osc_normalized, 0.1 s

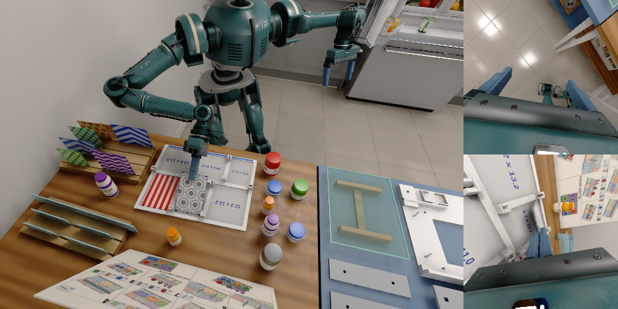R 490 -380 73, 67 -48 -57, 46 -33 82, 1. L 356 292 185, 30 0 -95, 0 -100 0, 110. Base. Camera 906 -456 710, -55 29 -78, 42 91 3

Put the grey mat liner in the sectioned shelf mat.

[0.010, -0.006, -0.002, 0.000, 0.003, -0.003, 1.00, 0.000, 0.000, 0.000, 0.000, 0.000, 0.000, -1.00, 0.000, 0.000, 0.000]
